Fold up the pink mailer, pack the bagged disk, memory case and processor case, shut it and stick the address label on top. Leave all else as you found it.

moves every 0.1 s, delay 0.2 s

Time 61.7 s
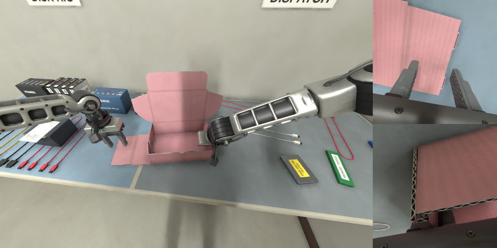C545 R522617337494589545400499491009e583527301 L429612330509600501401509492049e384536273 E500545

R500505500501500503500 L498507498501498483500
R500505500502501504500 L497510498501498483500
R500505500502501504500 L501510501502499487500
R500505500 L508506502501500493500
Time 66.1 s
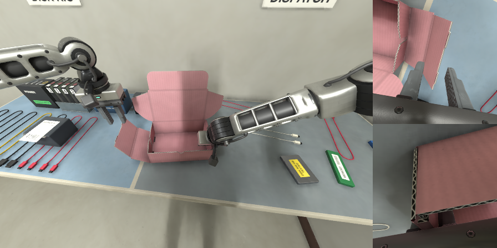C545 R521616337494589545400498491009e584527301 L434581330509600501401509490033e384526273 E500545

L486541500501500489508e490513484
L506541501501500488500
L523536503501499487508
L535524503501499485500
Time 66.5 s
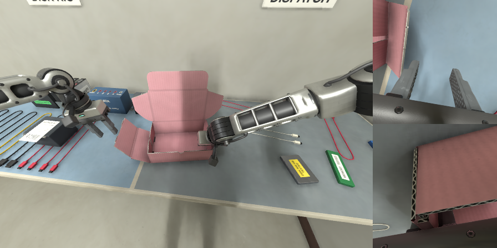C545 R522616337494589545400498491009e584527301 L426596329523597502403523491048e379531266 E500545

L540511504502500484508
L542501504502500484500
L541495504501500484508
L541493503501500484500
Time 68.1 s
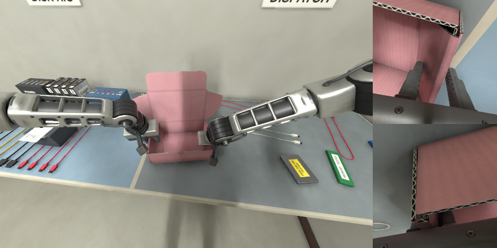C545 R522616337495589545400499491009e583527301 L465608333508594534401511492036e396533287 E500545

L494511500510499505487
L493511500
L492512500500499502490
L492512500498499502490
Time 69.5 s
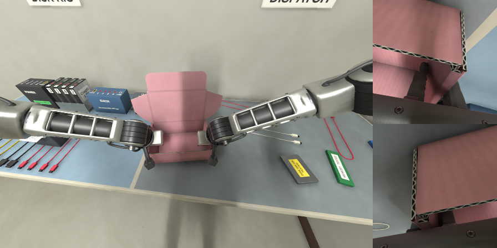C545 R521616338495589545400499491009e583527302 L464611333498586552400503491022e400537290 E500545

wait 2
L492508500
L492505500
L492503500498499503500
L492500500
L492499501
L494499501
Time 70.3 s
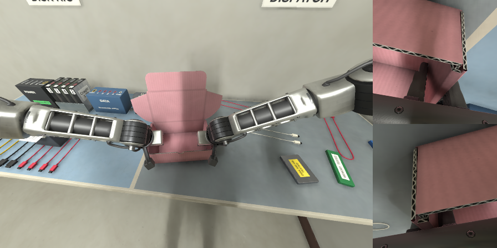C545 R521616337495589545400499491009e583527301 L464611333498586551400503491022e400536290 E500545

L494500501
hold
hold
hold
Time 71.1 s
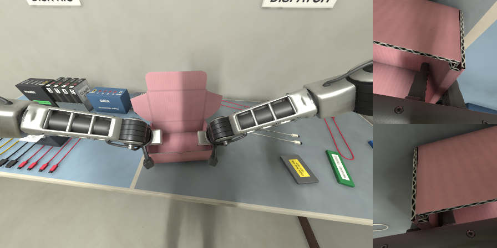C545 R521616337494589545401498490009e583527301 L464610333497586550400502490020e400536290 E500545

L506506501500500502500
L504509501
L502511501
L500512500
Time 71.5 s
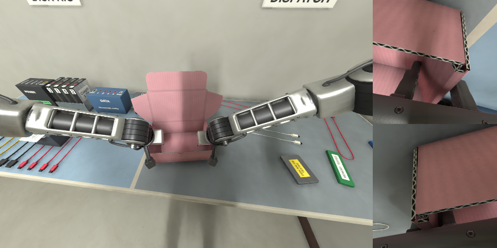C545 R521616337495589545400499491009e583527301 L465611333495586550401500490042e402536291 E500545

L496508500500500500497
L491503500500500500495
L488500500
L488498499
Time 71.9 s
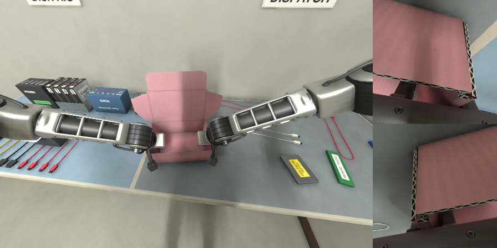C545 R521616337495589545400499491009e583527301 L465615333495586550401500490042e403539291 E500545

L486498500500499501497
L485498501500499501492
L490499501500499502500
L495500502500499503483
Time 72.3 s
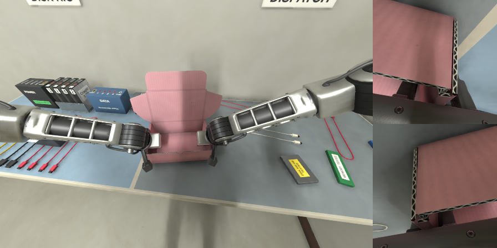C545 R520616337493589545401498490009e583527301 L462614332497586550400502491039e399538289 E500545

L502500502500499502500
L504500502500499502480
L505500501
hold
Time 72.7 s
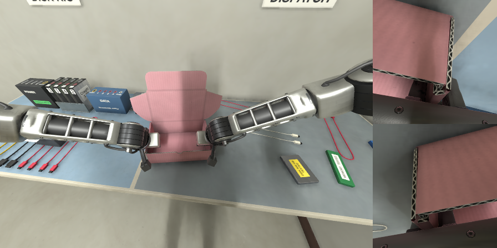C545 R520616337494589545400498490009e583527301 L461613333496586550400501491019e399538289 E500545

L500500501
hold
hold
L500505501500500499504
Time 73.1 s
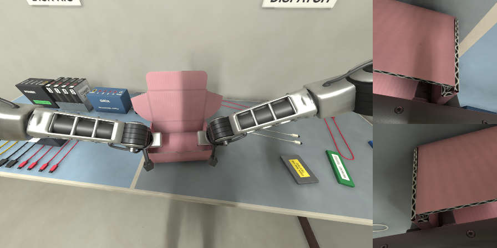C545 R521616337494589545400498491009e583527301 L462614333495586550400499490009e401538290 E500545

L500510501
L499513500
L499515500
L499518500
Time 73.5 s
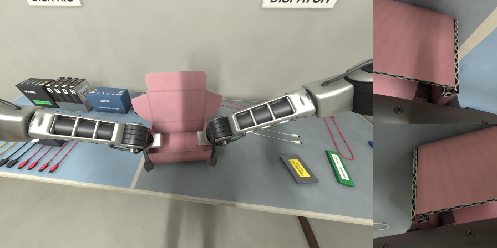C545 R521617337495589545400499491009e583527302 L463615333496586550400500491009e401539290 E500545

L499519500500499501510
L499520500500499501506
L498520500
hold
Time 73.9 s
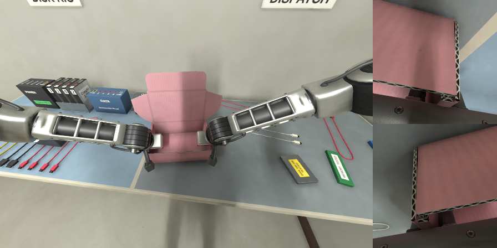C545 R521617338495589545400499491009e582527302 L463616333496587549400500491020e401539291 E500545

hold
hold
hold
R502505501502500501521 L498518502503499501514
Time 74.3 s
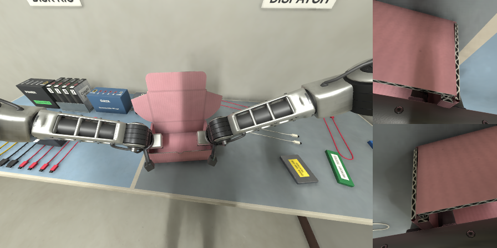C545 R521617338495589545400499491009e582527302 L463617333496588547400501491016e401539291 E500545

hold
L497518502504499502500
hold
R502496500 L498509502
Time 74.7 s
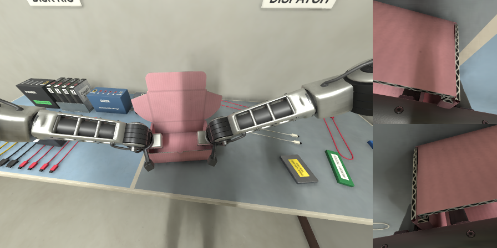C545 R521616338495589546400499491030e583527302 L463617333497588547400501491030e401539291 E500545

R502480500 L498495502e500495501
R501461501 L498476502
R500448501 L499457502
R506446501499500500504 L499450499502500500500
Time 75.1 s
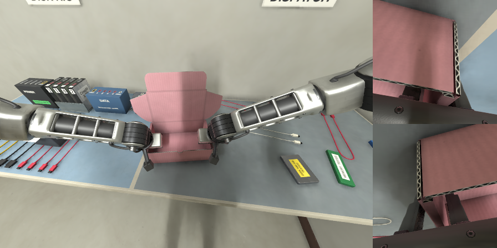C545 R522611337495589546400499491030e584525300 L462614332495588547400500490030e401538290 E500545

R516451505497500500500 L497450498499500500500
R530463509496500500507e526476478 L489456492495500500500
R543479512494500499500 L478464483490500500500
R550492513493500499508 L468476476485500499500
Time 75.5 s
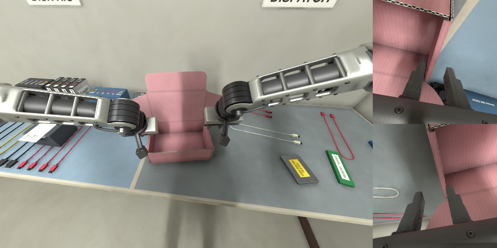C545 R526589339494590544400498491041e591512295 L461594332495588548400500490030e397528288 E500545

R553498514493500499500 L462489472481500498500
R554501515493500499507 L459497469479500498500
R554501514492500499500 L458500468479500498500
R554501508492499499509 L462500471481501498500
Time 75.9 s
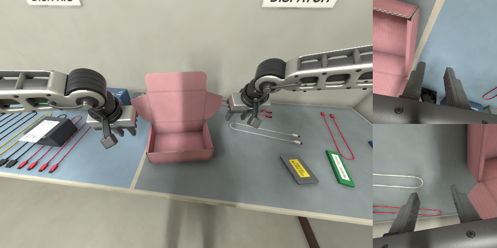C545 R548585345496594535400498491056e604510285 L447585321497596527400500490030e386522276 E500545

R555501498492499498500e517503481 L470500477485501499500
R552501485492500498508e521509476 L482500485490500500500
R546500472492500499500e524513470 L492501493
R542501462492500499508e525514464
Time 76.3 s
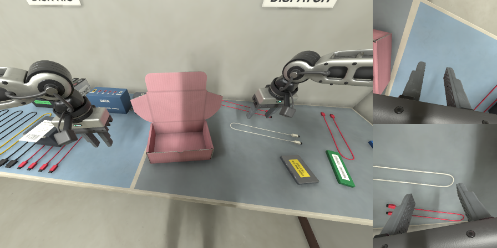C545 R571585346497597524400499491073e612513278 L433585310500600503400501491030e378523263 E500545

R538501457492500499500e522511462
R536500456492500498508
R535501455492500498500
R534508457492500499506
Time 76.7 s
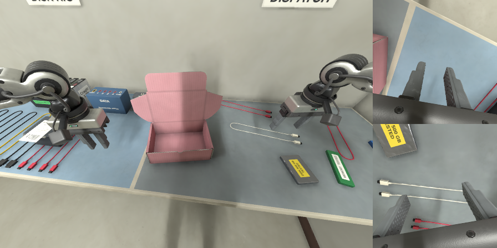C545 R591585328498599511400499491089e625519259 L432585309500600501400500491030e377524262 E500545

R532519461493500499500
R524533471495500499500
R513545484497500499500
R505547494
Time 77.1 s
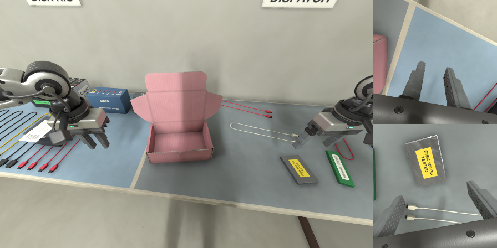C545 R604593312500600502400500491095e629527245 L432585309500600501400500491030e377524262 E500545

R501538499e499505509
R500524500500500500500e499506506 Le500498501
R500510500
hold
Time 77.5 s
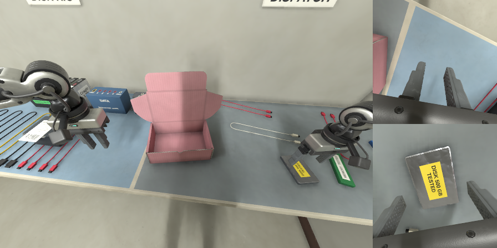C545 R605608310500600500400500491095e629528246 L432584309500600501400500491030e377523262 E500545

R500500500
R500500500
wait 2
R500499499
hold
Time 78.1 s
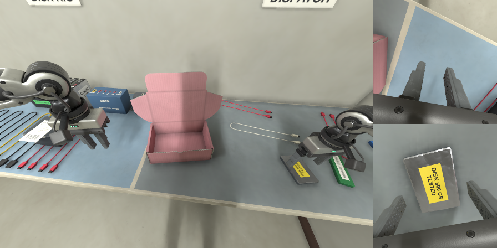C545 R605610310500600500400500491095e629530247 L432585309500600501400500491030e378523262 E500545

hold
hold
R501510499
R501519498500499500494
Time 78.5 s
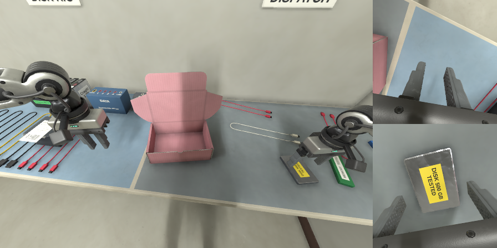C545 R605610310500600500400500491095e629530246 L432585309500600501400500491030e378523262 E500545

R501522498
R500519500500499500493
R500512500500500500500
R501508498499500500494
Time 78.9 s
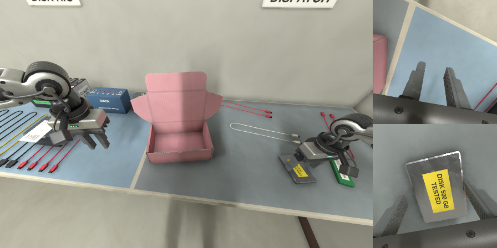C545 R605617310500600501401500490085e628531249 L432585309500600501400500491030e378523262 E500545

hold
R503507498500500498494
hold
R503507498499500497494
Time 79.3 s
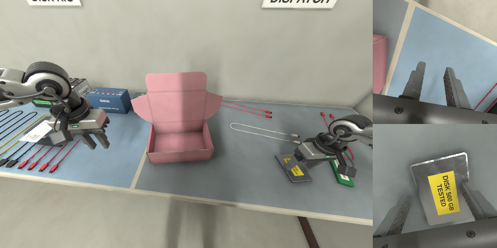C545 R605617310497600500401498489074e628531249 L432585309500600501400500491030e378523262 E500545

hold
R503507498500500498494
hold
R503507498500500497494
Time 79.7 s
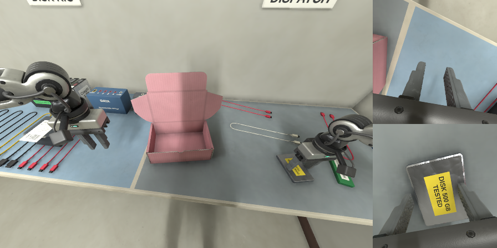C545 R605617310498600500401498490064e629531249 L432585309500600501400500491030e378523262 E500545

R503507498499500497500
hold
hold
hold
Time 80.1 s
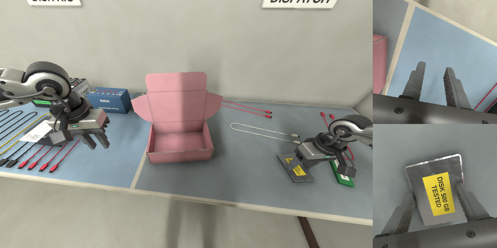C545 R605617310498600500401498490064e629531249 L432585309500600501400500491030e378523262 E500545

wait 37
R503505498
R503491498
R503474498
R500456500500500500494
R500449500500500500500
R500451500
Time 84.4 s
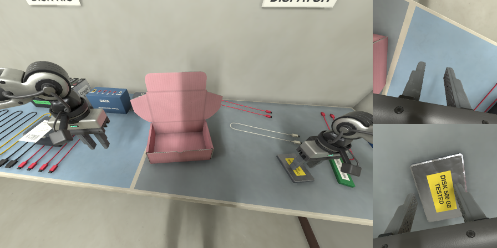C545 R605612310500600500401500490058e629530247 L432585309500600501400500491030e377523262 E500545

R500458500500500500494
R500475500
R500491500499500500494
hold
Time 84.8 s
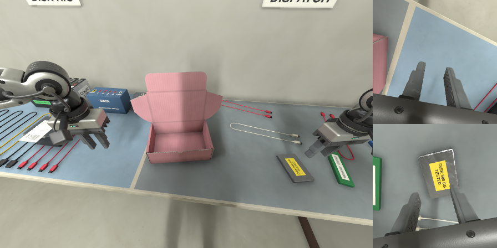C545 R605592310500600501401500490046e630529242 L432585309500600501400500491030e378523262 E500545

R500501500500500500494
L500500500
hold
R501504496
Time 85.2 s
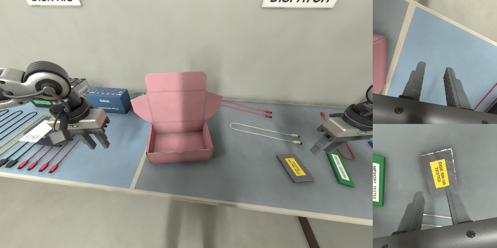C545 R605589310500600500401500490034e630529242 L432585309500600501400500491030e378523262 E500545

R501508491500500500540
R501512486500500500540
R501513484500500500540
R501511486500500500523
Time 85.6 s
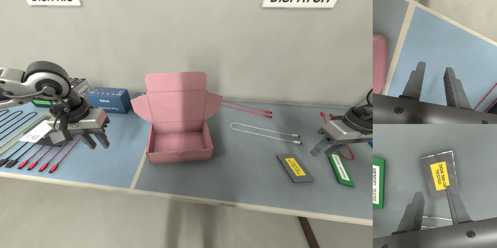C545 R606591308500600500401500490048e630530240 L432585309500600501400500491030e378523262 E500545

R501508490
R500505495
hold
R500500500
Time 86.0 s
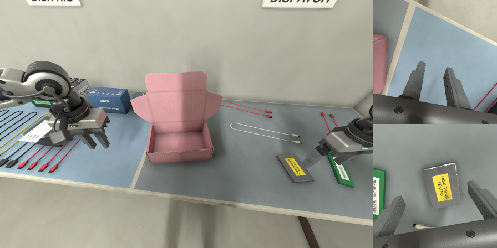C545 R606596302500600500401500490097e630531234 L432585309500600501400500491030e378523262 E500545

hold
R500498500
R500487500
R500476502
R495476513
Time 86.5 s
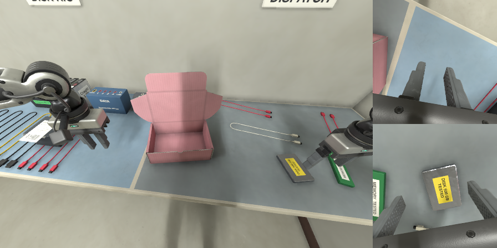C545 R606596302500600500401500490097e630531234 L432585309500600501400500491030e378523262 E500545

R491485525
R491508525
R494530517
R497542508e498499515
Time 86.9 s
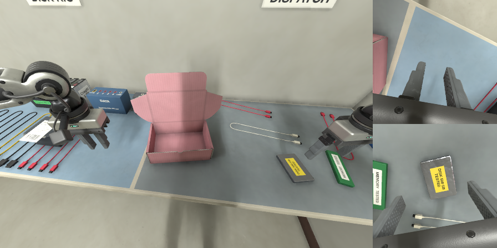C545 R604587307500600500401500490097e630529239 L432585309500600501400500491030e378523262 E500545

R499543503e498500511 Le501498500
R500536500e498502508
R500526500e499503505
R500514499e499501503
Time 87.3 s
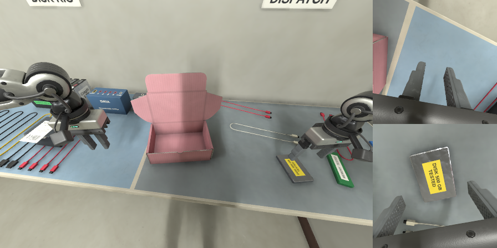C545 R602603311500600500401500490097e629529247 L432585309500600501400500491030e378523262 E500545

R500505500
R500501500
hold
R500501500500500500497
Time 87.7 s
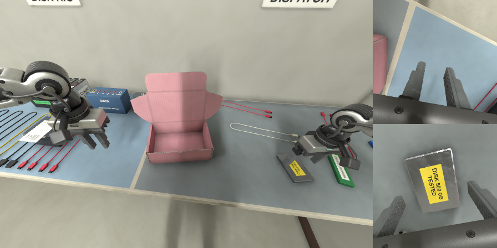C545 R602610312500600500401500490097e628529249 L432585309500600501400500491030e378523262 E500545

R500508499
R500516498500500500494
R500521499
R501520500500500500495
